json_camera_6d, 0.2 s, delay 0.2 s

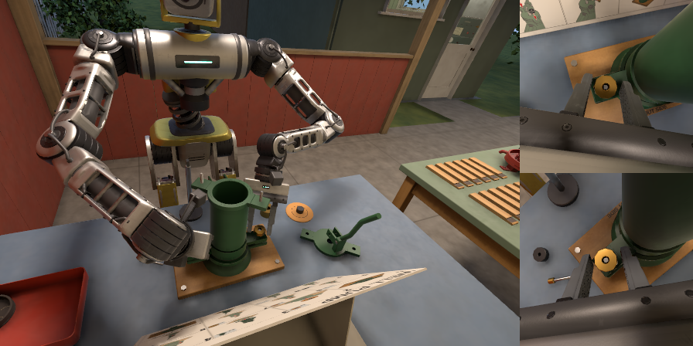R -151 163 578, -1 34 94, 98 17 -5, 38. L -1 139 640, -15 99 2, -99 -15 3, 38. Base. Camera 570, 11 -80 -58
{"right": {"position": [-0.151, 0.163, 0.578], "rotation": [0.180, -0.925, 0.334, 0.984, 0.173, -0.049], "gripper": 0.038}, "left": {"position": [-0.001, 0.139, 0.640], "rotation": [-0.030, 0.013, -0.999, -0.988, -0.152, 0.028], "gripper": 0.038}, "base": [0.000, 0.000, 0.000]}

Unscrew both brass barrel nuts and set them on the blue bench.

{"right": {"position": [-0.153, 0.163, 0.578], "rotation": [0.676, -0.723, 0.144, 0.656, 0.500, -0.566], "gripper": 0.038}, "left": {"position": [0.001, 0.138, 0.639], "rotation": [-0.532, -0.180, -0.828, -0.685, -0.483, 0.545], "gripper": 0.038}, "base": [0.000, 0.000, 0.000]}
